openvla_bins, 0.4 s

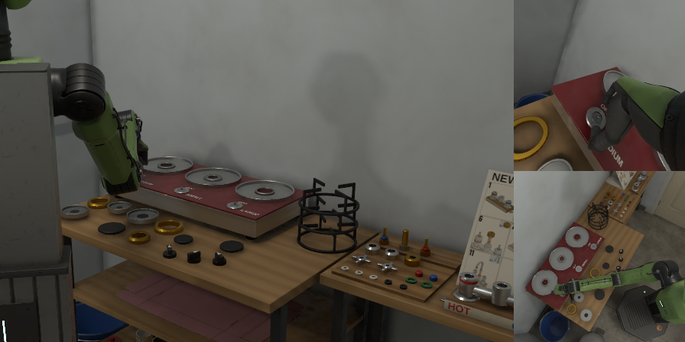R -394 9 2166, -2 95 30, 18 -29 94, 32, tips 16 14 108, 16 79 109, 6 44 72, -10 41 64. Base. Camera 1559, 2 -95 -30

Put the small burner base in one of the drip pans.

128 109 122 128 129 128 86 128 128 128 128 128 128 128 128 129 128 128 129 128 128 128
